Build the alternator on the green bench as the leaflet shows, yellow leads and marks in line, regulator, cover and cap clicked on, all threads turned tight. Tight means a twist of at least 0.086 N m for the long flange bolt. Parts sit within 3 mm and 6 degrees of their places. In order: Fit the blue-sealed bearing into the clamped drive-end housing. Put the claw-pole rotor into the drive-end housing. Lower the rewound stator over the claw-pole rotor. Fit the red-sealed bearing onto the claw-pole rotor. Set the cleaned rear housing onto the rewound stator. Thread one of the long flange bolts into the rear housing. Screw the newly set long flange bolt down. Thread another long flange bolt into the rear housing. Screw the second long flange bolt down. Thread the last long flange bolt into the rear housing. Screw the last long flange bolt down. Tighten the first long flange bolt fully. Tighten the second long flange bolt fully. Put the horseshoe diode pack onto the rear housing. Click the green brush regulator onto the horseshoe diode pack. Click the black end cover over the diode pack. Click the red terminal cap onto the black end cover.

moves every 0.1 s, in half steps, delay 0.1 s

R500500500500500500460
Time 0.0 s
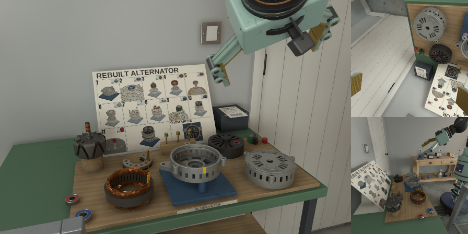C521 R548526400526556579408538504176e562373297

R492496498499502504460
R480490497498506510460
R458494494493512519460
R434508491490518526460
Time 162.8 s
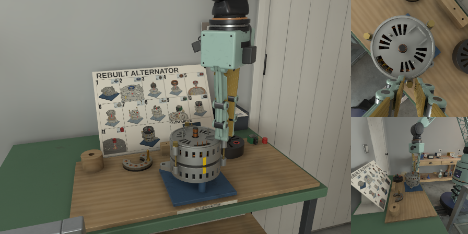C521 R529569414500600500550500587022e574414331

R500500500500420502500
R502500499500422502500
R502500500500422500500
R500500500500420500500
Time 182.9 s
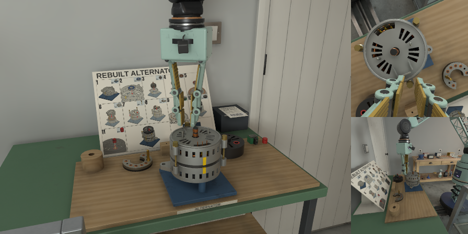C521 R507569437500600500405500530024e562436345

hold
R500502500500500500500
hold
hold
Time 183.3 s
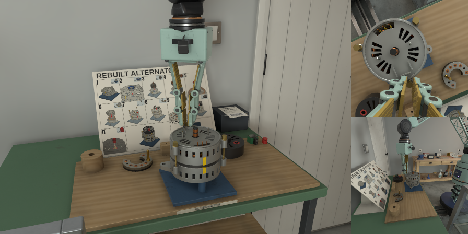C521 R507570437500600500405500530011e562435344

hold
R500502500500514500500
R500502500500544500500
R502502500500568500500
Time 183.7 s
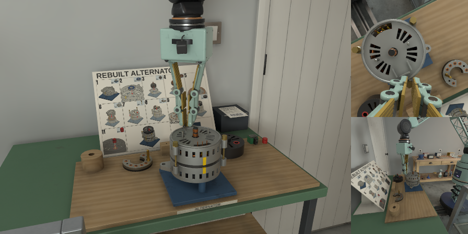C521 R507570437500600500408500539010e562435345

R502502500500578500500
R502502500500580500500
R500502500500578500500
R500502500500578500500
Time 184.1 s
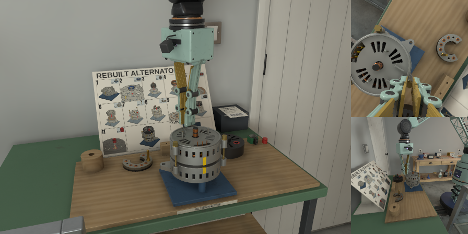C521 R507570437500600500445499583010e562435344

R502502499498580500500
R502502499500580500500
R502502499500578500500
R502502499498578500500
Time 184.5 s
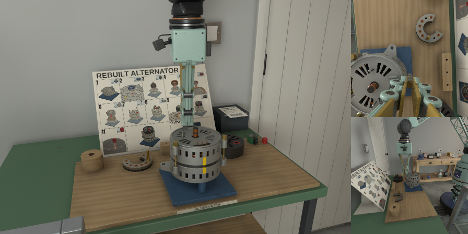C521 R507570437500600501502499600010e562435344

R502502499498578500500
R502502499498578500500
R502502499500578500500
R502502499500580500500
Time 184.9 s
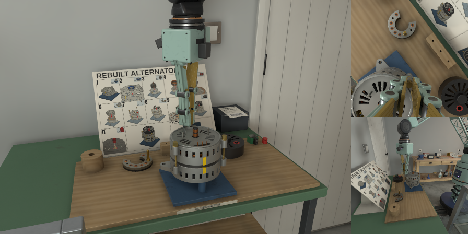C521 R507570437500600500558500581010e562435345

R500502498498580500500
R500502498498578500500
R502502499498578500500
R502502499500578500500
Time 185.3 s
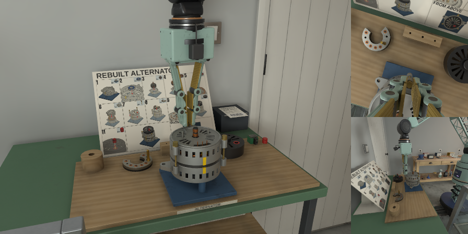C521 R507570437500600500594500534010e562435345

R500502498500580500500
R500502498500580500500
R500502498498578500500
R500502498498578500500
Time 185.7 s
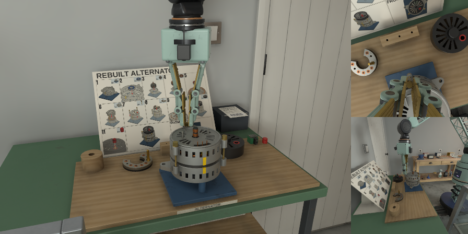C521 R507570437500600501597500474010e562435344

R500502498500580500500
R500502498500580500500
R500502498500580500500
R500502498498580500500
